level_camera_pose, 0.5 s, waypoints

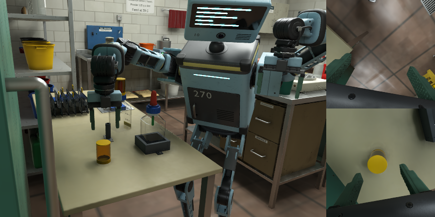R -190 334 872, 1 100 1, 96 -1 29, 73. L 399 191 876, 0 100 0, 89 0 -45, 110. Base. Camera 472, 1 29 96, 100 -4 0
R453584468501600501596499529073 L600548469500600500589500455110 B500500500

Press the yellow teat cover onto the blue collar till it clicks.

R451593466500600500598500518073
